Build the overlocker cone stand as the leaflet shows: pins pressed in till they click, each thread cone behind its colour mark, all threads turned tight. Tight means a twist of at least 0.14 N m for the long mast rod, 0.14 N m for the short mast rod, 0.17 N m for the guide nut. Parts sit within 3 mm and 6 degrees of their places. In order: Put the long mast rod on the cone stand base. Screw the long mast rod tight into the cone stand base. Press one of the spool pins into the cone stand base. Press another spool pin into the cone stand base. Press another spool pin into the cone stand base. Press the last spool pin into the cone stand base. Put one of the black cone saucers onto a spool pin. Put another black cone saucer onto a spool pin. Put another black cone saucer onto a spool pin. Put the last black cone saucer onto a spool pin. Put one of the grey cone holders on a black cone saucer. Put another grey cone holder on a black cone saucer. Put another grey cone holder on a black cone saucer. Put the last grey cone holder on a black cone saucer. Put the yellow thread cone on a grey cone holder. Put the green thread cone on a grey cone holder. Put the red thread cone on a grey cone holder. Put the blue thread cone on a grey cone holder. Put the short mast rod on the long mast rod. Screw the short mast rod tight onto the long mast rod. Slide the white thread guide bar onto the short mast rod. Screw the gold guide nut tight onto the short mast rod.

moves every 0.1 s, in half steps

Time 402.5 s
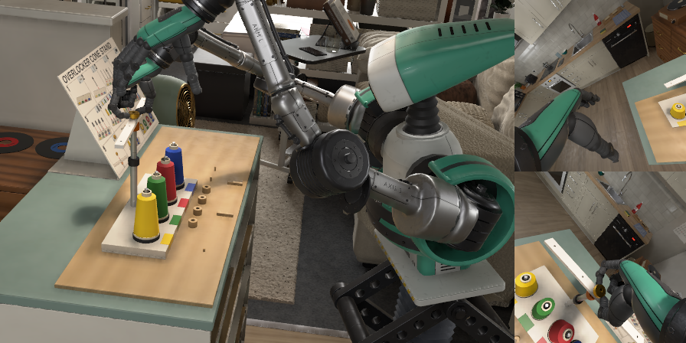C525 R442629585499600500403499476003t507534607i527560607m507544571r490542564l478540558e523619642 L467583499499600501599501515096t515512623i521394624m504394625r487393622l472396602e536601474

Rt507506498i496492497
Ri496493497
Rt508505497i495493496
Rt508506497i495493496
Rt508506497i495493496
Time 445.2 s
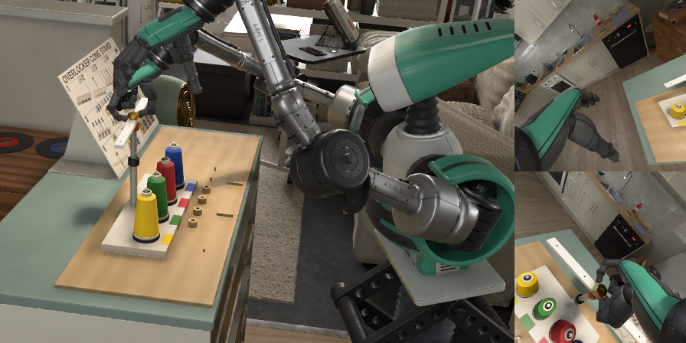C525 R442630584499600500403499476011t505529606i530565608m507545569r490542562l479541556e523619642 L468583499499600501599501515096t515512623i521394624m504394625r487393622l472396602e536601474

Rt503509498i497491497
Rt507510498i495490497
Rt507506499
Rt507505498i496494497
Rt507505497i495494496
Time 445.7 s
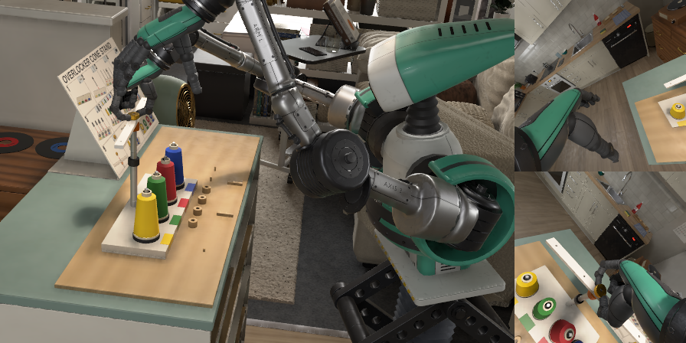C525 R442630584499600500403499476003t508534607i529559608m507545569r490542562l479541556e523619642 L468583499499600501599501515096t515512623i521394624m504394625r487393622l472396602e536601474

Rt508505497i494495496
Rt508505497i493495496
Rt509505496i494494496
Rt509505496i495493496
Rt508506496i496492496
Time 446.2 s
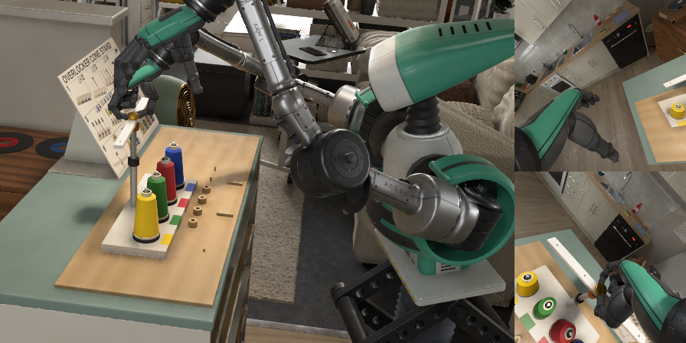C525 R443630584499600500403499476007t514533607i521564608m507545569r490542562l479541556e523619642 L468582499499600500599501515096t515512623i521394624m504394625r487393622l472396602e536601474

Rt507506496
Rt503505497
Rt502501498i500498498
Rt502497499i500503500
Rt502496499i499505500
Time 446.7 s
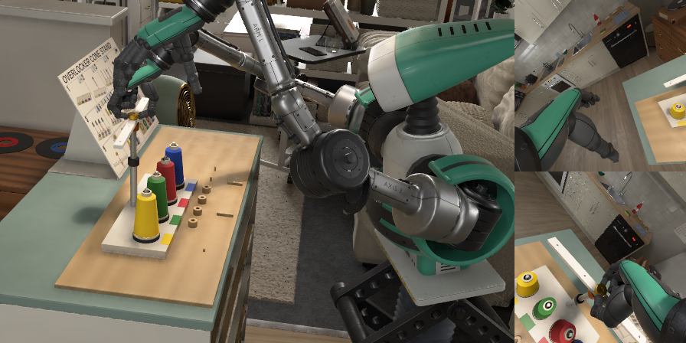C525 R442630584499600500403499476010t518530606i518565608m507545569r490542562l479541556e523619642 L468583499499600501599501515096t515512623i521394624m504394625r487393622l472396602e536601474

hold
Rt500498500i500502500
Rt499499500
Ri501500500
Ri500501500m500500501
Rt498499501m500499504r500499503l500499501
Rm500499504r500498504l500500502
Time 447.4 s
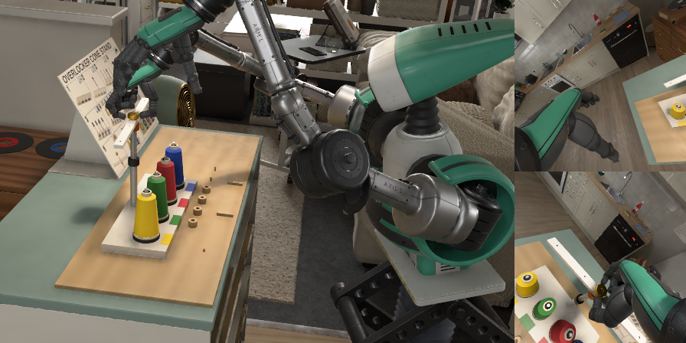C525 R442630584499600500403499476016t518526606i517569608m507545571r490541563l479540557e523619642 L468583499499600501599501515096t515512623i521394624m504394625r487393622l472396602e536601474

R500500500500498500500m500499504l500500502
R501500498500486500500r500500502l500500502
R503500500500474500500l500499501
R502500501500466500500
R500500500500466500500
